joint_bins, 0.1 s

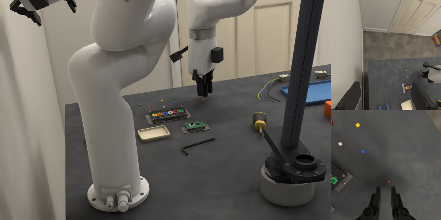R joints 80 47 -46 96 40 55 -33, 489 77 48, 0 0 -100, 80 -61 0, 20. L joints -46 -34 12 144 51 54 -56, 447 460 310, 62 -22 -76, -1 -96 27, 89. Camera -698 258 508, 91 -5 -40, -9 -99 -8

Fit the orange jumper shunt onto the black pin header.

123 126 135 127 122 127 92 57 128 128 128 128 128 128 128 255
